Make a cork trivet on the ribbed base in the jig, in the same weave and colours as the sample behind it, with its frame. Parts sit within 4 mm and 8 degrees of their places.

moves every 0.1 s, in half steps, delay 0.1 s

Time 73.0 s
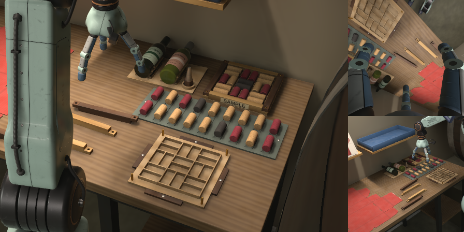C538 R467658500500600500403500525142t500418647i571541647m429541647e456567419

hold
B501503500
B503509500
B507518500
B509525500
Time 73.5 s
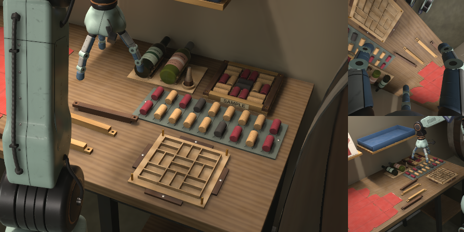C538 R466657501500600500403500525142t500418647i571541647m429541647e454567420

B510527500
B509525500
B507520500
B505512500
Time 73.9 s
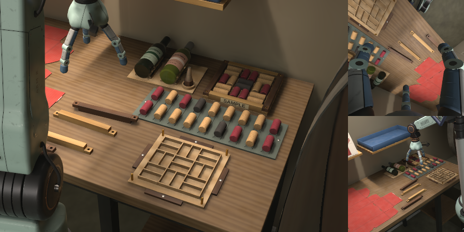C538 R455658509500600500403500525142t500418647i571541647m429541647e444567427

hold
hold
hold
hold
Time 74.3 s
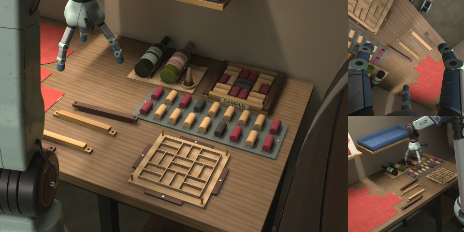C538 R454658510500600500403500525142t500418647i571541647m429541647e442567429

hold
hold
hold
hold
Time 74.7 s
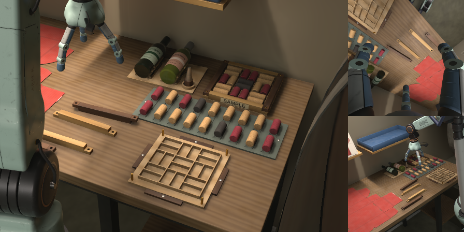C538 R454658510500600500403500525142t500418647i571541647m429541647e442567429

hold
R496506500500510500500t500503500i497498500m503498500
R493512499500520500500t500512500i490494500m510494500
R488518500500524500500i490494500m510494500
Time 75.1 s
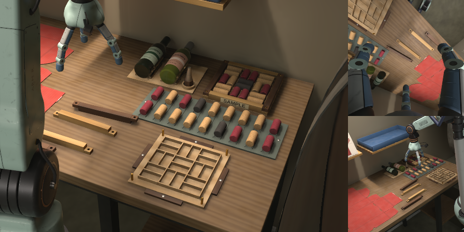C538 R453658510500600500405500530142t500420647i569540647m431540647e442567429

R486524499499526498500t500510499i491495499m509495499
R484528500499528498500t500507499i491495499m509495499
R482528501500528500500t500506500i490495500m510495500
R482528501500528500500t500505500i489494500m511494500
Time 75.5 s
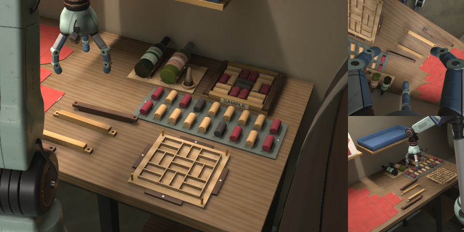C538 R450664510501600499413501549114t500434646i556532646m444532646e441568431

R481528499500528500500t500506500i489494500m511494500
R481530499500526500500t500507500i490494500m510494500
R483530498500526500500t500508500i490494500m510494500
R484528500500528500500t500509500i490494500m510494500
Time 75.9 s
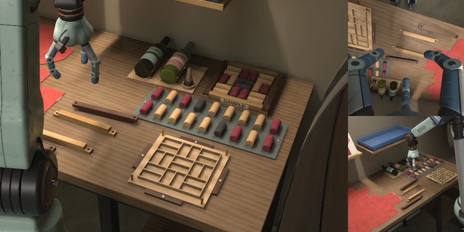C538 R446670510501600499425501566090t500441646i543525647m457525647e441568433

R481528499500528500500t500509500i490494500m510494500
R481530499499528498500t500509500i490494500m510494500
R484530500499526498500t500511500i490494500m510494500
R484530500500528500500t500512500i496497500m504497500
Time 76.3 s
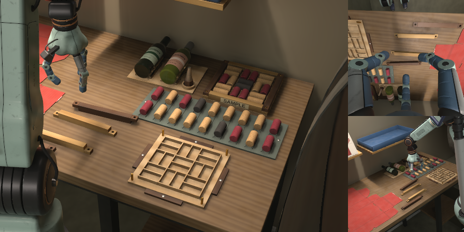C538 R442677509502600498441502581065t500452646i532519647m468518647e440569436

R483528498500528500500t500512500i496497500m504497500
R483528498500528500500t500512500
R481528499498528501500t500508498i486492496m514492496
R481530499498528501500t500503500i499500500m501500500
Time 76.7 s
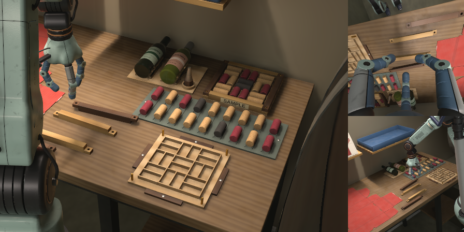C538 R438683509501600498460503591047t500467646i527515647m473515647e439571439

R483530498500526500500t500510497i487493495m513493495
R483528498500526500500t500501501i505503502m495503502
R483528498500528500500t500499501
R484530500500528500500
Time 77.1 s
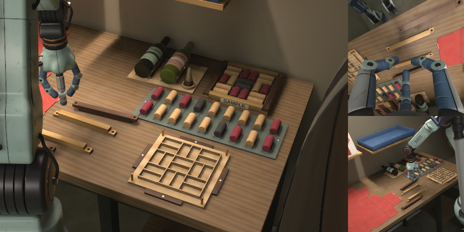C538 R434690508501600497480504598033t500473645i520511645m480511645e438572443

R483530498498528501500
R483530498498528501500
R483530498500526500500
R483530498500526500500
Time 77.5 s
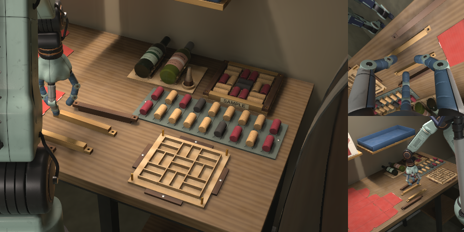C538 R430697508500600495501505600043t500470646i525515647m475514647e437575448

R483532498500528500500
R486534499500528500500
R487534498500528500500
R490530499498528501500
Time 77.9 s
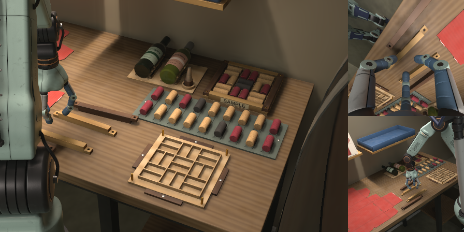C538 R427704508499600495522505597043t500470647i525515647m475515647e435577452

R495522498499524503500
R497512499501514502500
R499504498500506500500
hold
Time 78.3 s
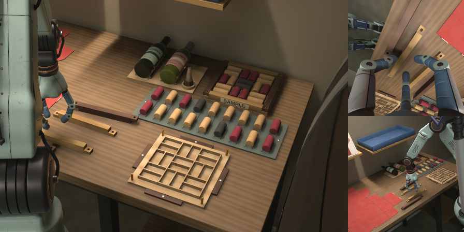C538 R426708507498600495537505593043t500470647i525515647m475515647e435579455

hold
R504526500
R508554498502502499500
R508560498502504499500
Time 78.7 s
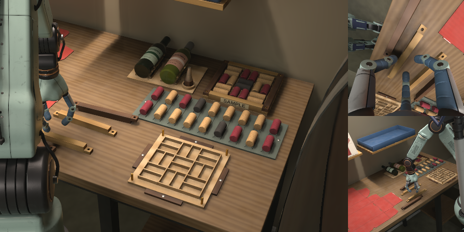C538 R426712507498600495537505593043t500470647i525515647m475515647e435580457

R507548496
R505534497500502500500
R503522498
R502510499
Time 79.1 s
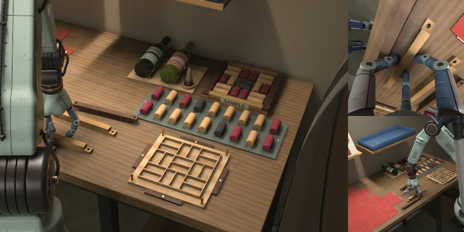C538 R428721507498600495539505592043t500470647i525515647m475515647e435585463

hold
hold
Rt500512500i489494500m511494500
hold
Rt500512500
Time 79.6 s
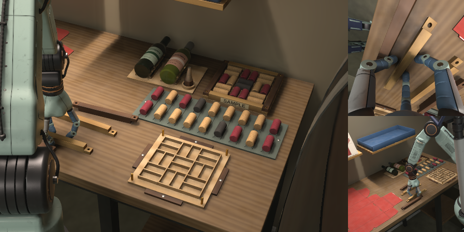C538 R428722507498600495539505592040t500472647i524514647m476514647e435586464

Rt500502499i496498498m504498498
Rt500504497i494495496m506495496
Rt500505496
Rt500509497i494494497m506494497
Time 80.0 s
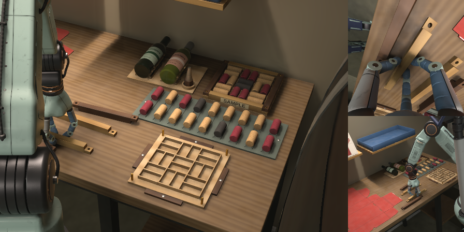C538 R428722507498600495539505592022t500479647i515510646m485510646e435586464

Rt500509497i497495498m503495498
hold
Rt500508497m502495499
hold
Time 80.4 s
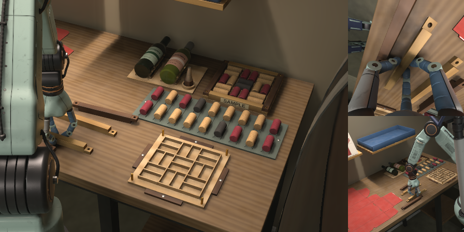C538 R428722507498600495539505592019t500479647i513509645m487509645e435586464

R500486500i499494499m501494499
R500462500
R507444496
R515440489
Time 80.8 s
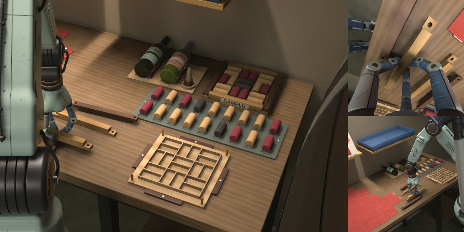C538 R428717507498600496539505592019t500479647i513509645m487509646e435584461

R532450480
R556464469
R576480455i500494499m500494499
R586492449
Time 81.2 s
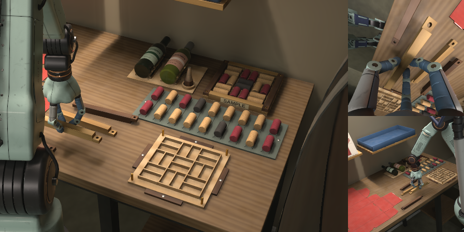C538 R437707501498600496539505592019t500479647i513509646m487509646e439577452

R590496444
R592498443
R593500445
R593500445499498498500
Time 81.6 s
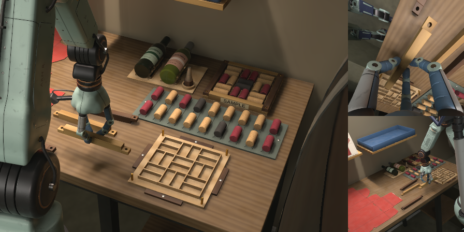C538 R458706489497600496539505592019t500479647i513508646m487508646e446573444

R592500443
R594502442
R594502442
R595504444
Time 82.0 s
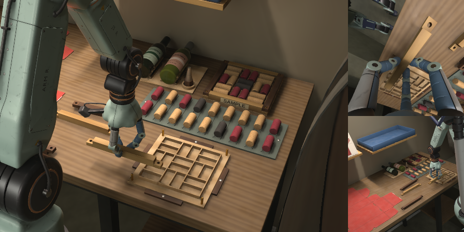C538 R478706477497600496538505592019t500479647i513508646m487508646e453572439

R590506447
R581510452
R567512460497498499500
R548510471
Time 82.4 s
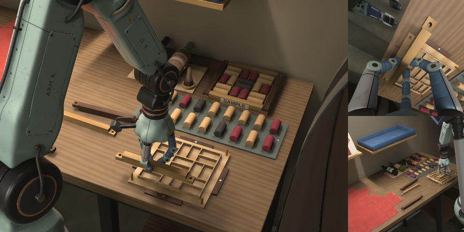C538 R497708467497600496538505592019t500479647i513508646m487508646e461573437

R530508483
hold
hold
hold
